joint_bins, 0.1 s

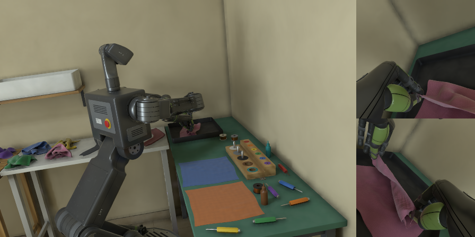R joints 82 -2 -108 85 -151 90 -64, 540 70 54, 34 -4 -94, 91 -26 33, 0, tips 16 47 123, 22 53 127, 3 45 125, -13 47 122, -28 49 109. L joints 81 39 -99 75 -127 29 -126, 676 186 64, 22 -18 -96, -96 13 -24, 0, tips 12 -44 124, 22 -51 126, 2 -49 125, -13 -47 122, -28 -48 109. Torso joints 349. Base. Camera -694 -1220 663, 64 71 -29, 71 -69 -12

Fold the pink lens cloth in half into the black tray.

124 126 129 128 123 132 128 1 128 128 128 128 128 128 128 128 128 128 128 128 128 128 128 125 131 129 131 121 126 132 0 128 128 128 128 128 128 128 128 128 128 128 128 128 128 128 128 128 128 128
